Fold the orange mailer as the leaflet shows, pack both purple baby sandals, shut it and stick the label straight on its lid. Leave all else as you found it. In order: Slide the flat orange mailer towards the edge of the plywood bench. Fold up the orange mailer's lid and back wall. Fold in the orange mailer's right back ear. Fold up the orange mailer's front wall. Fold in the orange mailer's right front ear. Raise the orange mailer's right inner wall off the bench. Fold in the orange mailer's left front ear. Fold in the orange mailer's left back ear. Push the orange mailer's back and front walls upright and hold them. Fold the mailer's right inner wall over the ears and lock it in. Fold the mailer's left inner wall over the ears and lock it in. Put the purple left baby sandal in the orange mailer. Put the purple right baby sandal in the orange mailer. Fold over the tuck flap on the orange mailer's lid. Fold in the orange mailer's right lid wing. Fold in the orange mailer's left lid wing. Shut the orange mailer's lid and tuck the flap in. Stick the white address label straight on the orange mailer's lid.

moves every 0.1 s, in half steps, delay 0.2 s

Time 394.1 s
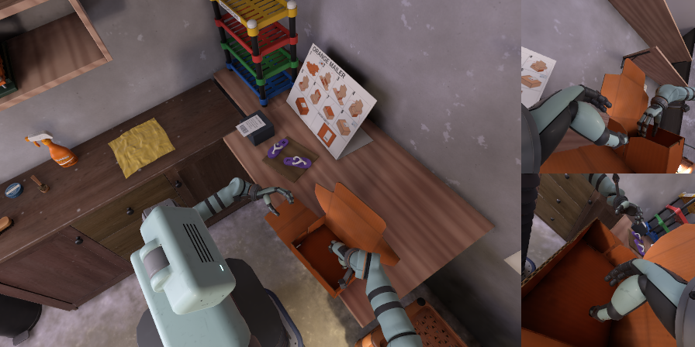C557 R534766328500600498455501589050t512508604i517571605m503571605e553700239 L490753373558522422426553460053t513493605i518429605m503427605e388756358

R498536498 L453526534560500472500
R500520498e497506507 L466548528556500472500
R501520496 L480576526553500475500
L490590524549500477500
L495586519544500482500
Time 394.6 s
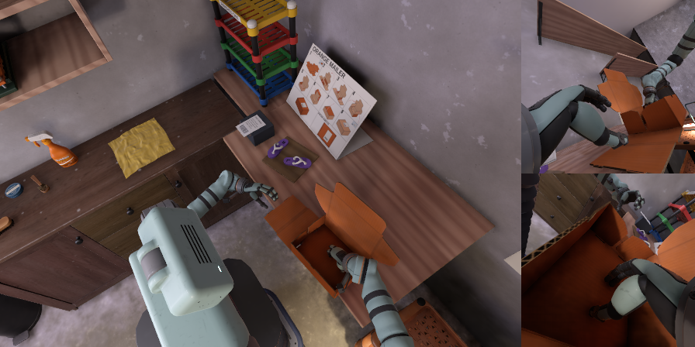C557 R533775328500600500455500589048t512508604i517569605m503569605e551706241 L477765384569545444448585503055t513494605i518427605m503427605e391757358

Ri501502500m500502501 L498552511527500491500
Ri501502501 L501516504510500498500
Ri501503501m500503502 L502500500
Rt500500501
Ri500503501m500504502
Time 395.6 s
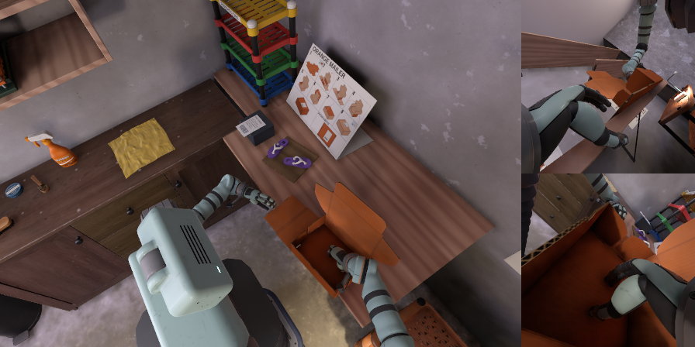C557 R533775328500600500455500589048t513508605i518569605m504569605e551706241 L477780386575550457457587525055t513494605i518427605m503427605e397759355

Ri500505501 L528494461
Rm500505502 L525494467500498500500
Rm500506502 L519474479500500500500
Ri500505500 L509436494500504502500e478494512
Rt500498500 L506410499503510506500e471490533
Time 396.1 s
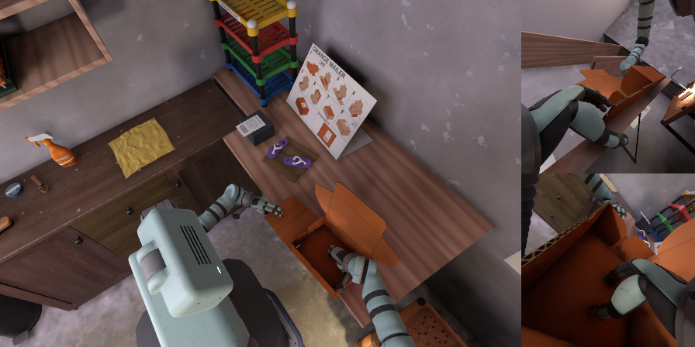C557 R533775328500600501455499589048t513509605i518570606m504570605e551706240 L484779376577550461456587523055t513494605i518427605m503427605e398761346

L511404496503514508500t500501500
Rt500497500m499506501 L522406484503516508500
Ri500506500 L531410470506516511500
Rt500497499 L538418459510516512500
Rm500507501 L542428450511516514500
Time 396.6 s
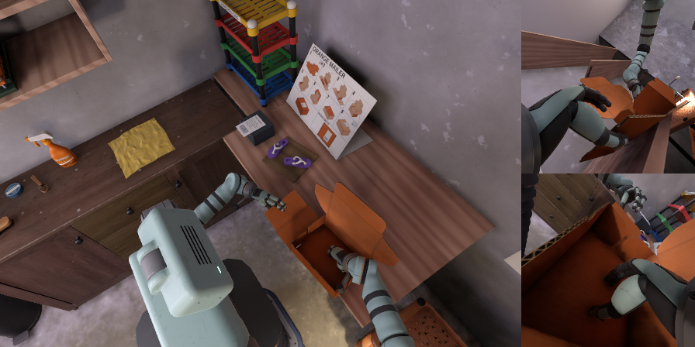C557 R533775328500600501455499589048t513509605i518570606m504570605e551706240 L487758373570556456453583530056t513495605i518427605m503427605e393759355

L547438443511514514500t499498499
Rt500499500 L552448436511508514500t499497499e551492536
Rt500501501 L552458436512504512500e555496523
L548472439510502512500t500497500e554496517
Rt500502501 Le530498509
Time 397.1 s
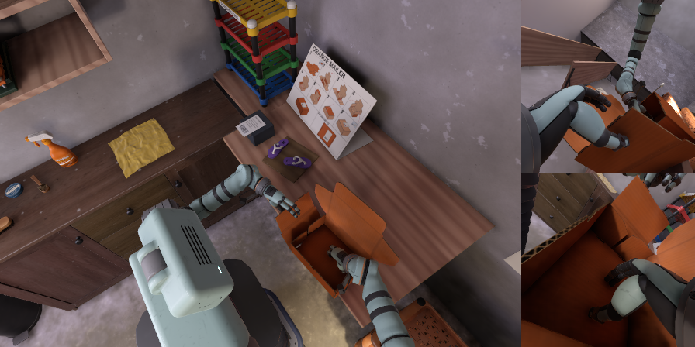C557 R533775328499600501455499589051t513506604i518570605m503570605e551706240 L498740359555570454447572545057t513496604i518427605m503427605e402755369

L488502514497500496500t500497501
L462516551492498489500
Ri500503500m500504501 L449530568487498486500t501498501
Rt500505500i500497500m500499501 L444534574487496484500t501499500e446506471
Rt501510499i500494500m500497500 L440528579487490484500e450504470
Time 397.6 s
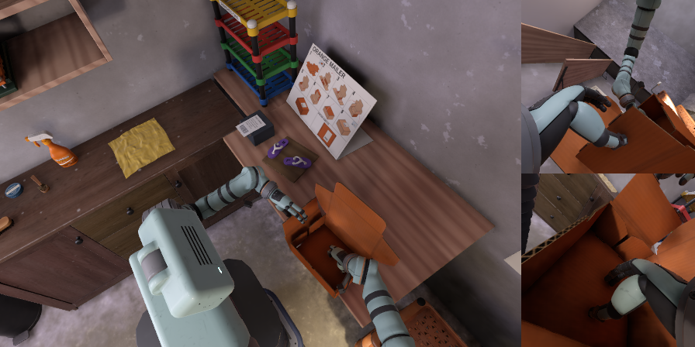C557 R533775328500600500455499589051t513507605i518571605m504571605e551706241 L501738356554572456445570546054t512494604i518427605m503427605e404755370

Rt501514499i500492500m500496500 L437516582490488488500t501500500e453496486
Rt501513499 L435500584492490491500t500501500e458486503
Rt500509499i500495500m500499500 L435492586495494493500t500502500
Rt500504500i500498500 L434496588
Rt500501500i500499500m500501500 L444524564500492498500
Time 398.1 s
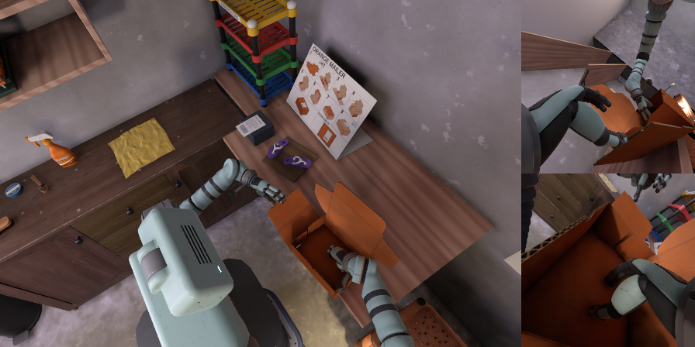C557 R533775328500600500455500589043t513512604i518568605m504568605e551706241 L483743379566559453452581534054t513493605i518427605m503427605e389753367

Rt500499500 L467570520499478496500
Rt500498500i500501500 L484602487497468492500
Rm500502501 L488612476497466492500
Rt500497501i500501501 L493586481497474496500
Ri500501501m500502501 L496538490
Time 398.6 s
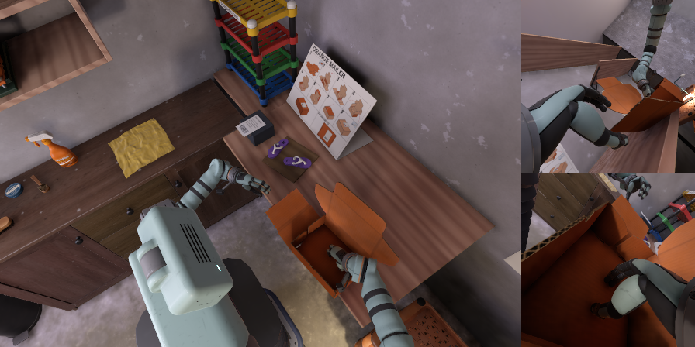C557 R533775329500600500455500589042t513513604i518568605m504568604e551706241 L472756389575555462452584525055t513494605i518427605m503427605e385755358

L500508498
Rt500495500
hold
L502498500500498500500
L505498495
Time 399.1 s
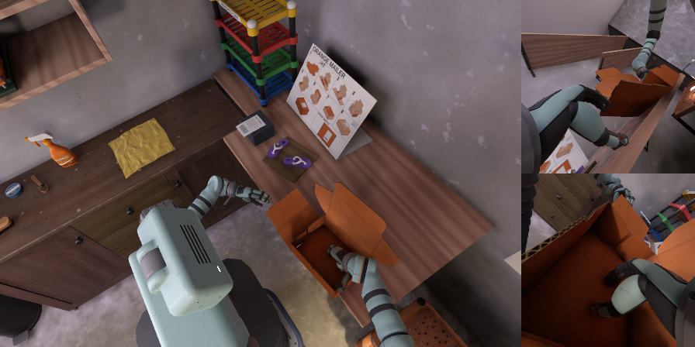C557 R533775328500600500455500589042t513514604i518568605m503568605e551706241 L471768387580553471451585519055t513494605i518427605m503427605e386758347

L521500480500500500500
L538502463
L546498462
L545488466500502502500e508504497
L539462467501508504500e497498517
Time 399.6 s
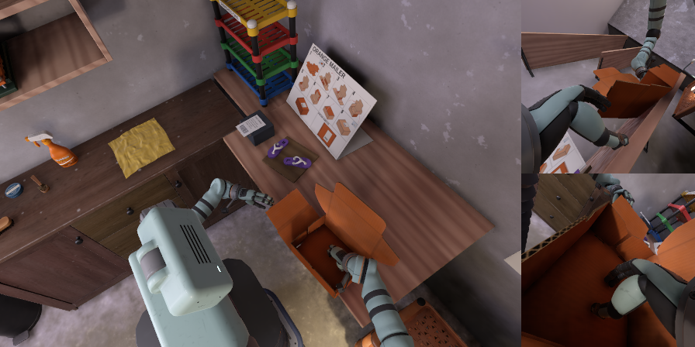C557 R533775328500600500455499589042t513513604i518568605m503568605e551706241 L477769381580553471451585518055t513494605i518427605m503427605e390760343

L537440465503514506500e499496531
L545436464506522509500
L554440460506530511500
L561452455509534515500
L565464450513536518500
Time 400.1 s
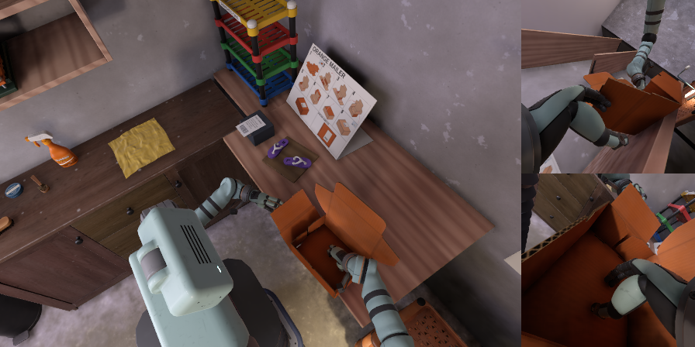C557 R533775328500600501455499589042t513513604i518568605m503568605e551706241 L487758373574557464449582526055t513494605i518427605m503427605e390759350

L568474448518536523500
L570486446523534527500
L566500444529530528500e592470564
L560514447533524529500e591470547
L544526458536514530500e571470537
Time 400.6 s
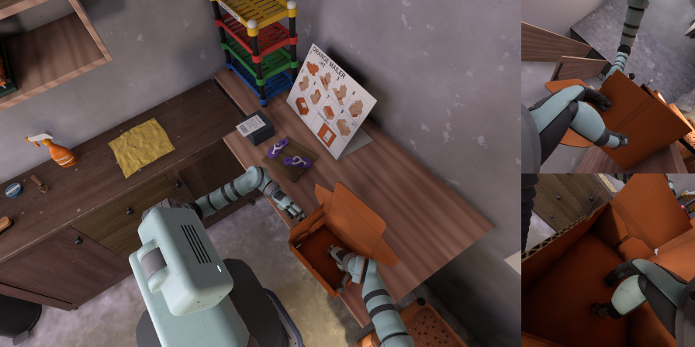C557 R533775329499600500455499589042t513513604i518568605m504568605e551706241 L505751357543578454447563557055t513494605i518427605m503427605e412752377

L526538473538504530500e551474528
L514542485540500532500e543474525
L509544492542500531500e544472523
L504542499537500528500m500499500e540476518
L499538504530498521500
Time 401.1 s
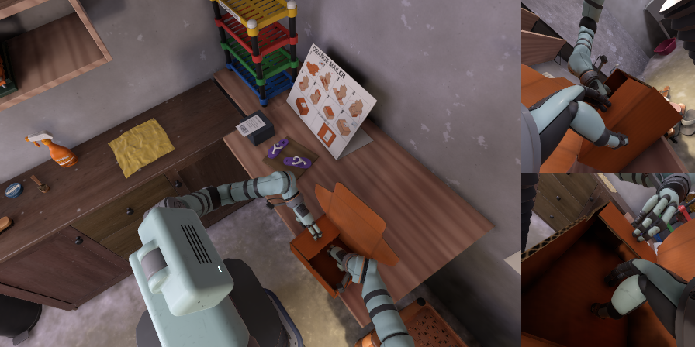C557 R533775328499600500455499589043t513513604i518568605m504568605e551706241 L513761350514598483440522577055t513494605i518427605m503427605e428744385

L492536514516498511500
L489532518505500505500
L490520512
Li500502501m500501501
hold
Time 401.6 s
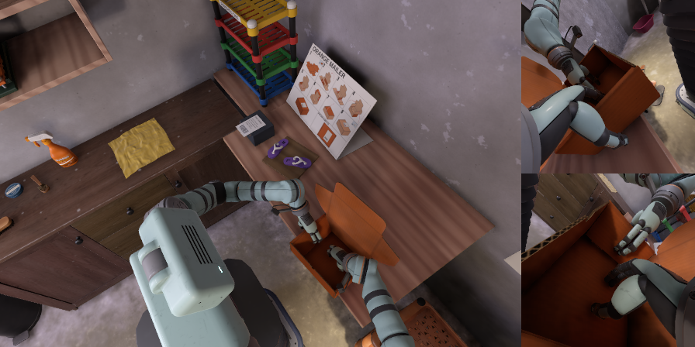C557 R533775328499600500455499589043t513513604i518569605m504568605e551706241 L511770353500600500438500579056t513494605i518426605m503426605e430743386

Li500502500
Lt500497500i500499500m500501500
Lt500495500i500498500m500500499
Li500498500
Lt500496500
Lt500496500i500499500
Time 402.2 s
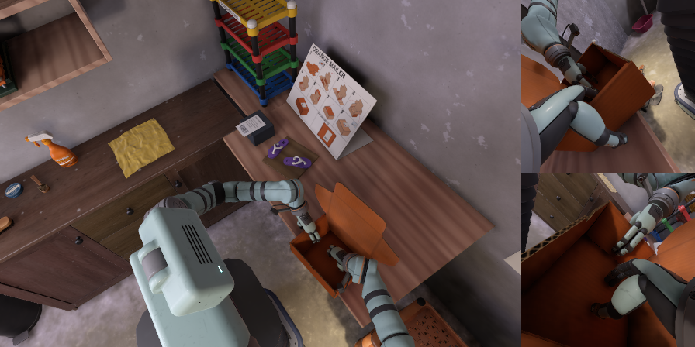C557 R533775328499600500455499589043t513513604i518569605m504568605e551706241 L511771353500600500439500579055t513492605i518424606m503425605e429743386

Lt500496500m500500501
Lt500496500
Lt500497500i500499500
Lt500497500m500501500
Lt500497500m500500499
hold
Lt499497500i500499500
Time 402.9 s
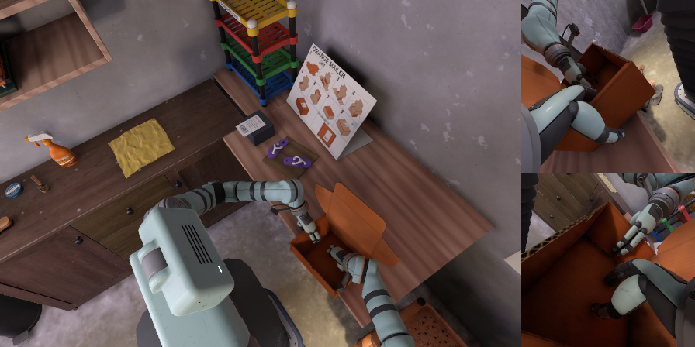C557 R533775328499600500455499589043t513513604i518569605m504568605e551706241 L511771353500600500439500579050t513485605i518422606m503423606e429743386

hold
Lt500497500m500501501
Lt500497500
Lt500497500i500499500m500501501
hold
Lt500497500m500500499
Lm500500499
Lt500497500m500501500
Lt500497500m500501501
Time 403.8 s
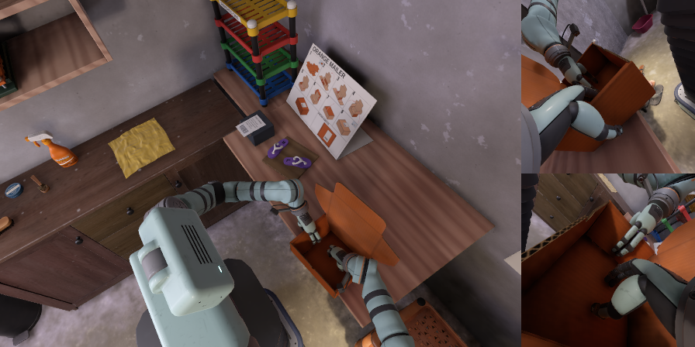C557 R533775328499600500455499589043t513513604i518569605m504568605e551706241 L511771353500600500439500579045t513479605i518420606m503421605e429743386

hold
Lt500497500m500501500
Lm500501500
Lm500501500
Lt500498500m500500501
Lt500497500m500501500
Lm500501500
Lt500497500m500500499
Lt500497500
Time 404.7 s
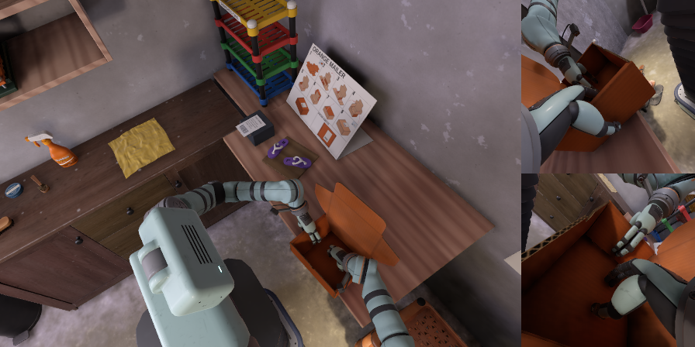C557 R533775328499600500455499589043t513513604i518569605m504568605e551706241 L511771353500600500439500579039t513471605i518420605m503420605e429743386

hold
Lt499497500m500500501
Lt499497500
Lt500496500
Lt501494498i500505501m500504500
Lt502480490i499516501m500510499
Lt505469480i499526499m500515498
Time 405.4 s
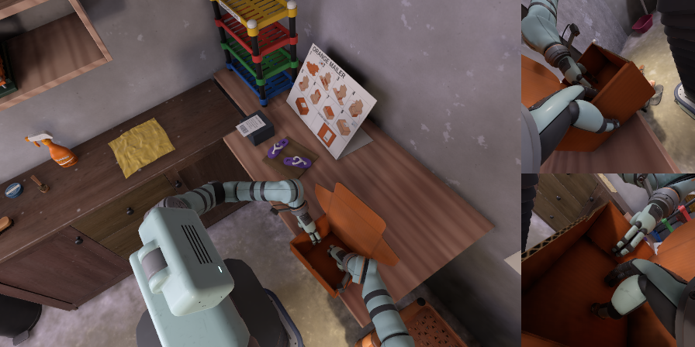C557 R533775328499600500455499589043t513513604i518569605m504568605e551706241 L511771354500600500439500579037t513468605i518419605m503419606e429743386

Lt505467478i499526498m500514498
Lt505468480i500522497m500510499
L504496497i500521496
L502496498i500520496m500508499
L502494498t504467480i499521494m500509498
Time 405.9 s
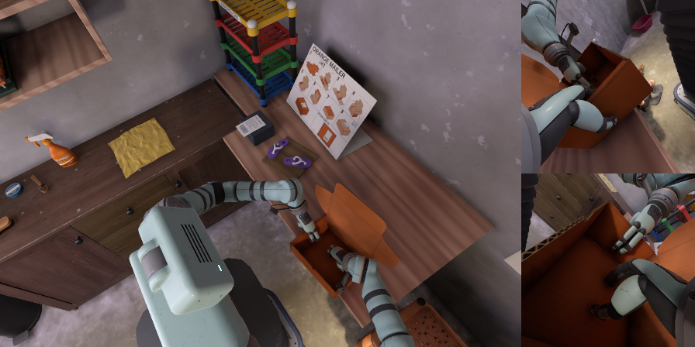C557 R533775329500600500455500589044t513510604i517566605m503568604e551706241 L510772354500600500439500579015t514460602i518433606m503432604e429743386

L502494498t504469482m500508498
L502492498t503471483i499516495m500507498
L500492500t504471482i500518495m500507499
L500494500t504471481
L500494500
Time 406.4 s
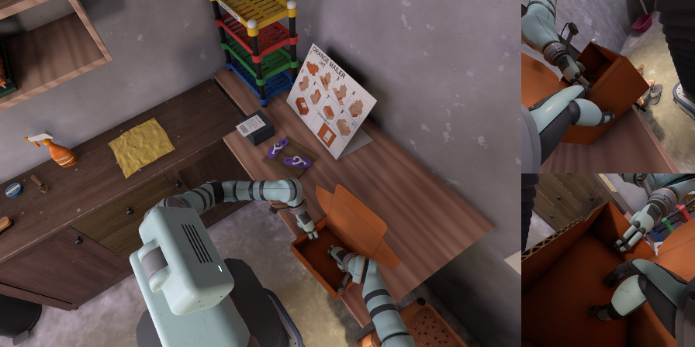C557 R533775328500600500455500589044t512509604i517564604m503567604e551706241 L510772355500600501439499579004t514453602i518437605m503437604e428743387

L498494502m501509497
hold
L498494502
L497494505t503474482i499521494
hold
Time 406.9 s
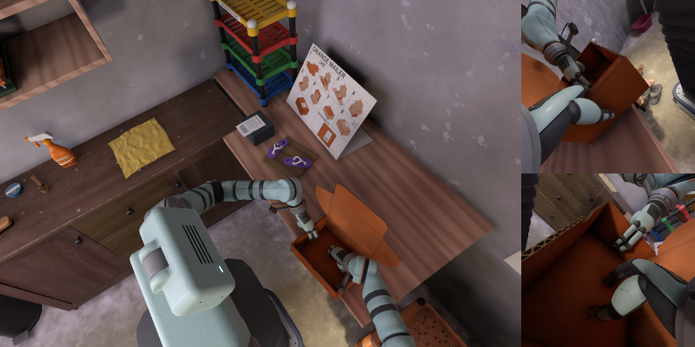C557 R534775328500600500455500589044t512509604i517565605m504568604e551706241 L509772355500600501439499579004t514452602i518436605m504436604e428743387

hold
hold
L498502502504500501500t502481489i499517496m500508498
L500516500512500508500t501486492i499513497m500506498
L500528500514500510500t500490495i499511498m500505499
L500532502512500510500t500492496i500509498m500504499
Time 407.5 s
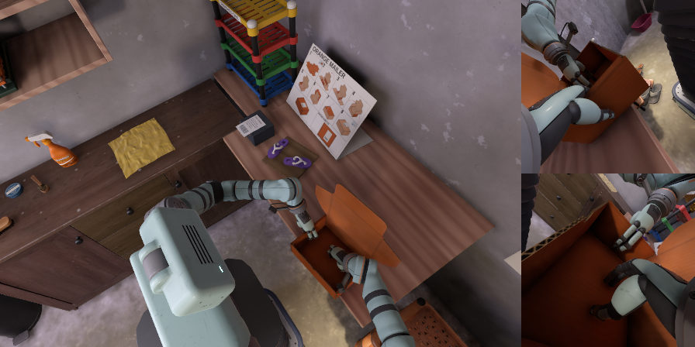C557 R533775328500600500455500589044t512510604i517566605m504569604e551706241 L509772356499600503438497579004t514452602i518436605m504435604e429742387

R499520496496500499500 L499528504508500509500t502488494i500507499m500502500
L499526504t502489495i500506500m500501501
L499526504t502491496i500505500
L499528504
Lt501492496m500501500
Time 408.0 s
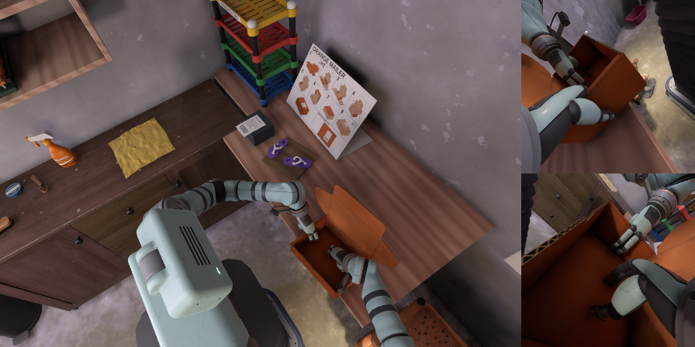C557 R533775328500600501455500589044t512510604i517566605m503569605e551706241 L509773355495600508439490578005t513452602i518435605m504435604e431741387

Li499505500
L499528504
hold
Lt501493497
L499530504i500504499
Li500507499m500504500
Lt501492497
hold
L503500504500500500500
hold
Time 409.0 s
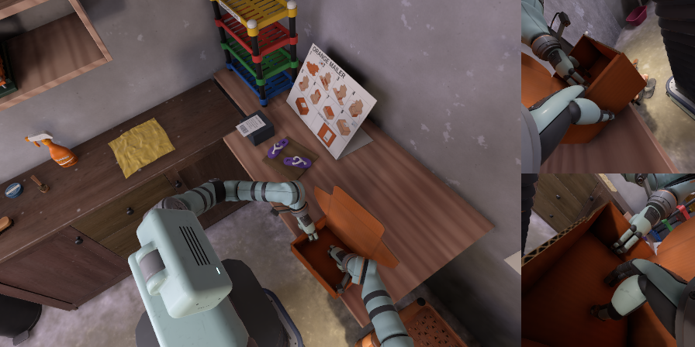C557 R533775328500600501455500589044t512511604i517566605m503569605e551706241 L509773355495600508439491578006t513453602i517435605m504435605e431741387

L504504501
hold
L500498500500500500500
hold
hold
